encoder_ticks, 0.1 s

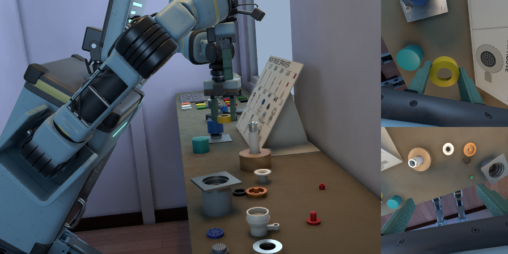R joints 164 14 -91 70 -56 109 -118, 495 -60 285, 0 0 -100, 0 -100 0, 110. L joints -5 139 52 110 124 -80 125, 469 227 110, -1 1 -100, 95 -31 -1, 46. Torso joints 280. Base. Camera 506 -1189 412, -10 97 -22, 99 8 -10
3915,2202,1013,2848,1415,3293,710,110,1994,3625,2645,3302,3458,1137,3470,46,280,0,0,2048

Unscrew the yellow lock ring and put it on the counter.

3915,2202,1012,2848,1415,3293,710,110,1936,3614,2631,3346,3392,1203,3398,40,280,0,0,2048
